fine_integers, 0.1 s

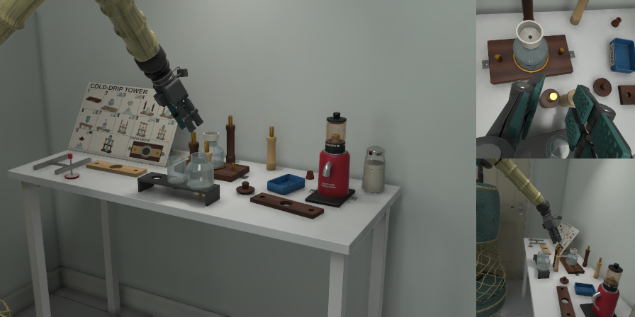R 789 -109 201, 51 7 -86, 15 -99 1, 37. Camera 123 -1739 631, 43 85 -30, 89 -45 0
78940,-10885,20100,-29870,-2268,-8306,3739

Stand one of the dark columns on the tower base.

80103,-10570,18127,-29877,-2274,-8287,3739
